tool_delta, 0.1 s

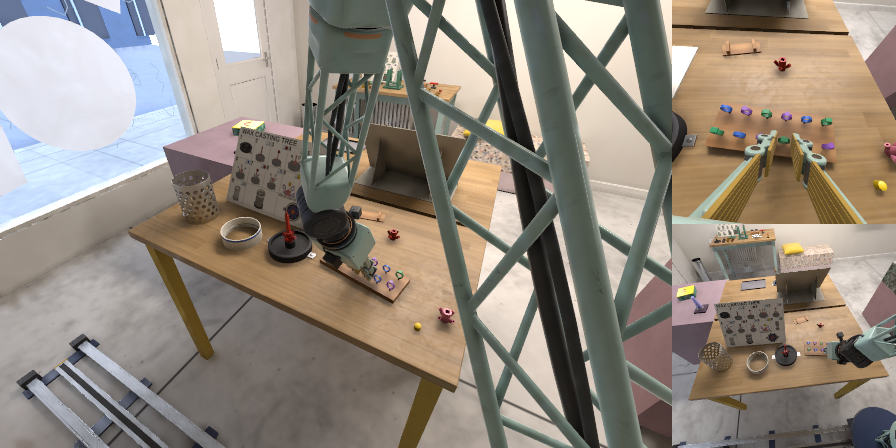R 77 599 597, 31 87 39, 78 0 -62, 27. Base. Camera 651, 0 59 80, 100 0 0

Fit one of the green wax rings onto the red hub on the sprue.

R500500500500500500473 B500500500
